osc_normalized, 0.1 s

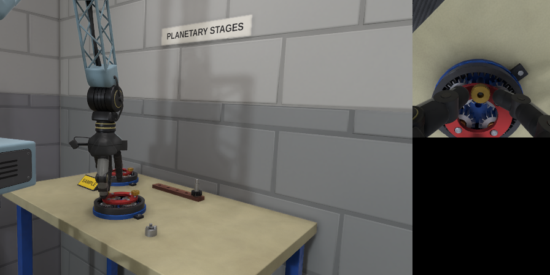R 542 8 71, 0 -1 -100, 89 46 0, 29, tips 0 -28 176, 30 110 168, 0 25 177, -30 110 168. Base. Camera -239 -569 348, 94 31 -11, 32 -95 5

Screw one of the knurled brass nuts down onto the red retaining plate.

[-0.002, 0.001, 0.000, -0.001, 0.000, 0.318, 0.61, 0.000, 0.000, 0.000, 0.000, 0.015, -0.013, 0.000, 0.000, 0.000, 0.000, 0.016, -0.014, 0.000, 0.000, 0.000]
